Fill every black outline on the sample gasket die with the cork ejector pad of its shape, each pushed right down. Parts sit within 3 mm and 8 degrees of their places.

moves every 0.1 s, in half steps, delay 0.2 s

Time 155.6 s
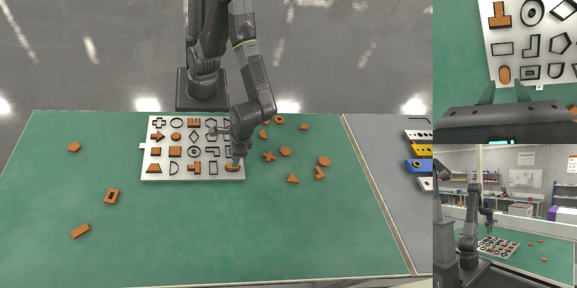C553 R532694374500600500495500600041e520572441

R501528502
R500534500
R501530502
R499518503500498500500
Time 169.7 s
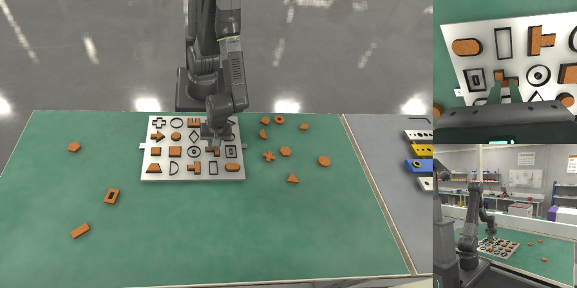C553 R514706394500600500400500494018e514569444

R577480471500488500500
R594492466500486500500
R600498463500486500500
R599498461499486498500
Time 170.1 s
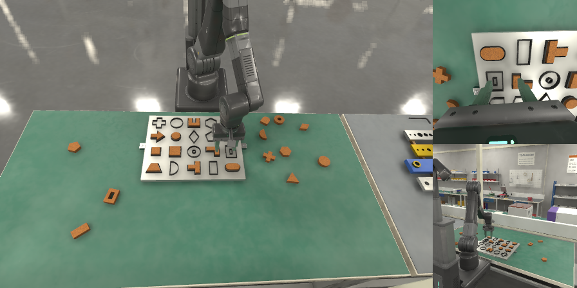C553 R527700389500600500401500487055e517569447

R600498463499486498500
R600500463499484498500
R600500463499484498500
R600500463499486498500
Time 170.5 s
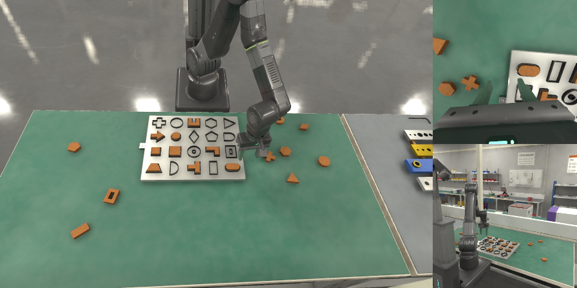C553 R549700381500600500403500477055e528573442

R600498463500486500500
R595500463500486500500
R592500465499486498500
R579502471499488498500
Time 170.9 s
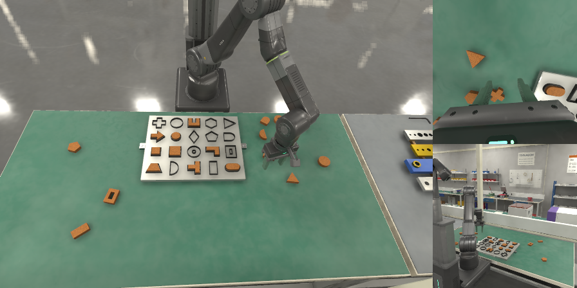C553 R571700372499600500406499466055e539580436

R563504478499490498500
R538504487499494498500
R519502494
R505498498500498500500
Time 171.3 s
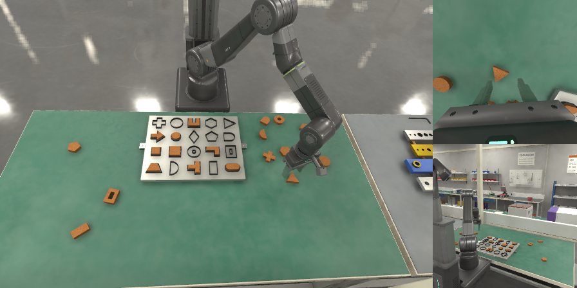C553 R587701366500600500409500458055e549588432

hold
hold
hold
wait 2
R497498503
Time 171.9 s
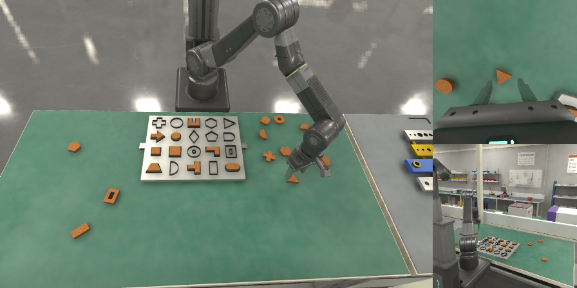C553 R588701365500600500409500457055e550589431

hold
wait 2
R496504502
R496512502
R497526503
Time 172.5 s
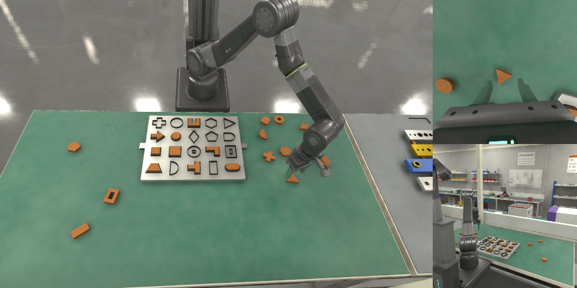C553 R588701366500600500409500458055e550589431

R499536503
R499536503
R498532501
R498520501
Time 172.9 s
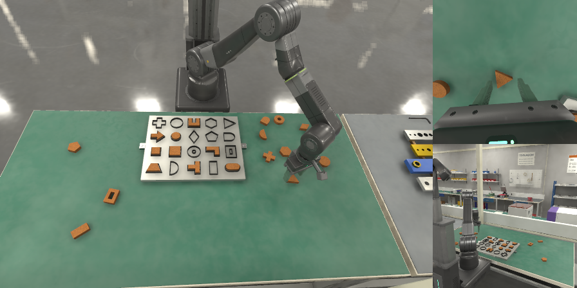C553 R588707366500600500409500458055e551591430

R498510501
hold
hold
R499498503499500498460
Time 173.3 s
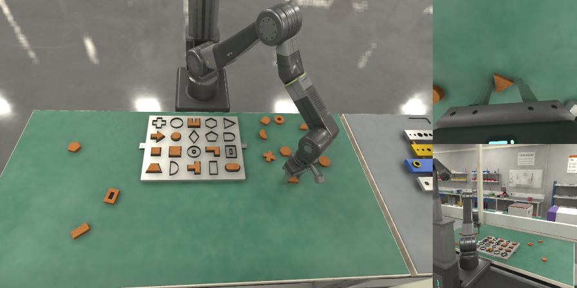C553 R588712366500600500409500458055e553594428

R499498503499500498460
R496498502500500500460
hold
hold
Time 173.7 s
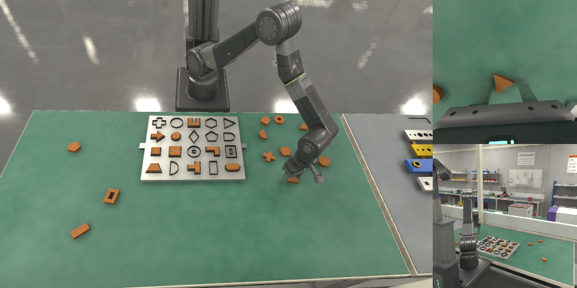C553 R588712366500600500409500458055e553594428

R499498503500500500460
hold
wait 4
R498486501
R494472505
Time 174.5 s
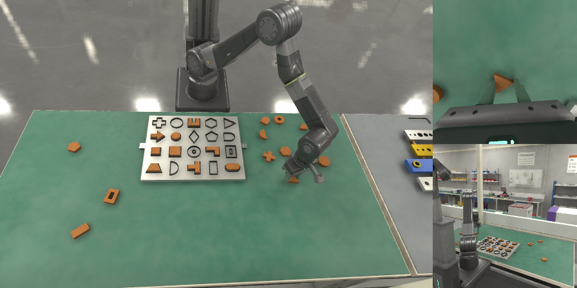C553 R588712366500600500409500457039e553594428

R479454521499494498500
R463444539500488500500
R444452561500482500500
R430468574500478500500
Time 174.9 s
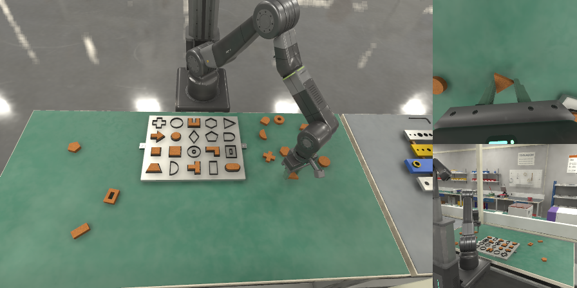C553 R585705369501600500411500455039e550590431

R422484580500476500500
R421494582501476502500
R423500581501476502500
R423498581500476500500
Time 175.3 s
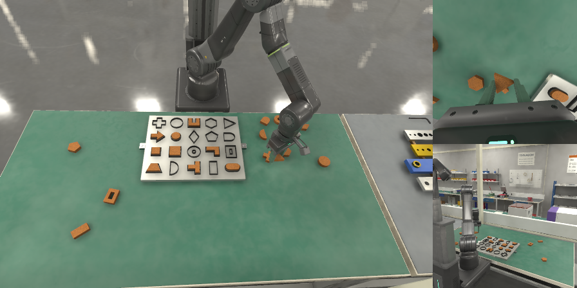C553 R571699384501600500419500441039e540578442

R421498582500476500500
R421498582500476500500
R423500581501476502500
R423500581501476502500
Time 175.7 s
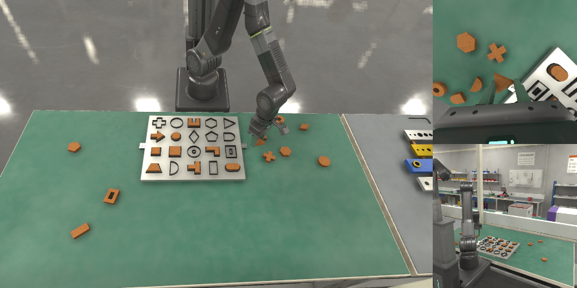C553 R556699399500600499430500429039e530570453

R424500579500478500500
R427502575500478500500
R438508566501480502500
R451512551503484501500
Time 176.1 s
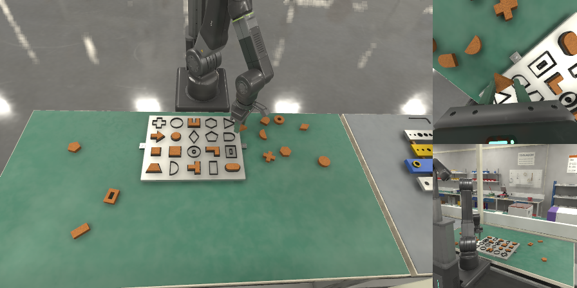C553 R538700419501600499445500417039e519564464

R467510533502490499500
R481506517500496500500
hold
hold
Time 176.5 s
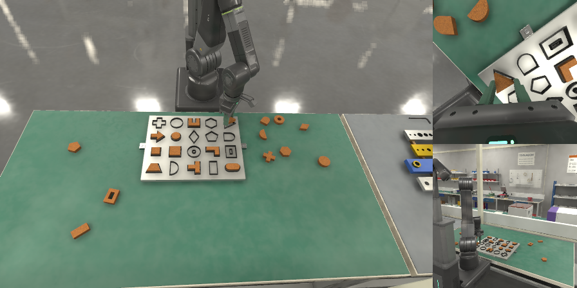C553 R529702428501600500454500411039e513562470

R500500500
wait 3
R500500500
R502502499
hold
hold
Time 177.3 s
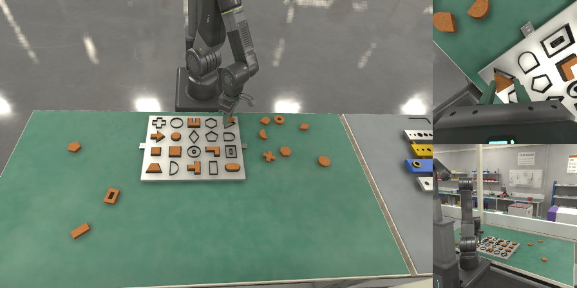C553 R528702429500600500454500411039e513562470

hold
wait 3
R498502501500498500500
R498504501
R497510499
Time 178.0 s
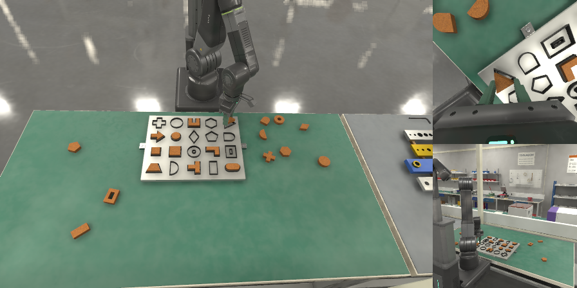C553 R528702429500600500454500411039e514562470

R498514501
R498516501
R498514501
R500510500
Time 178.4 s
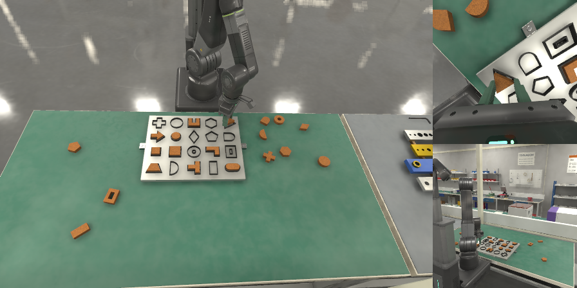C553 R528705429500600500455500411039e516563468

R500504500500500500510
R500500500500500500508
hold
hold
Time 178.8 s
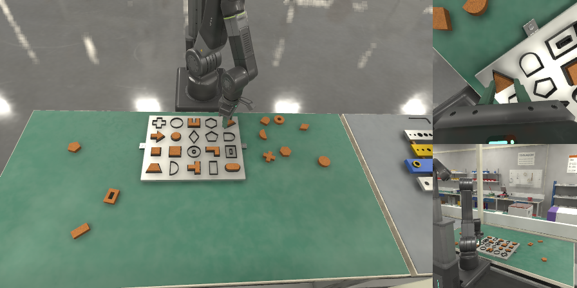C553 R528706429500600500455500411039e518564465

hold
R498488501
R498478501
R502480505
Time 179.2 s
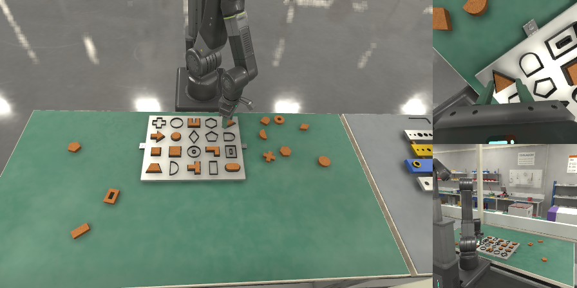C553 R528706429500600500455500411047e518564465

R507488510
R506496508
R502498504
hold
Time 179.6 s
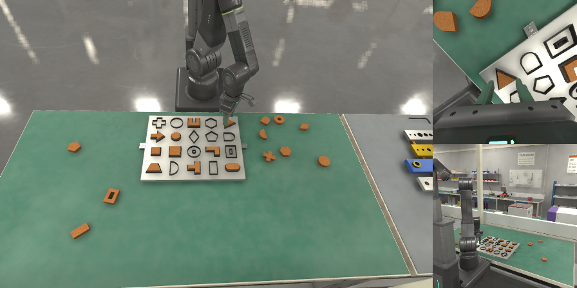C553 R529703430500600500455500411047e514562470

R498500501500500500465
hold
R500500500
hold
hold
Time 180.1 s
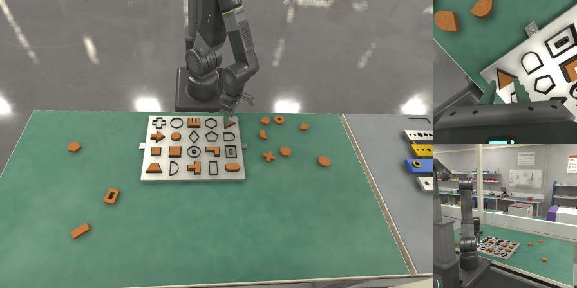C553 R529703430500600500455500411028e514562470

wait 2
R498508501
R498516501
R500516500
R500512500
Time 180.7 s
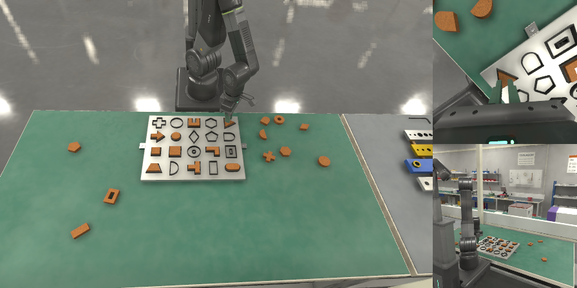C553 R529703430500600500455500411012e515562470

R500510500
R500510500
R500516500
R500522500
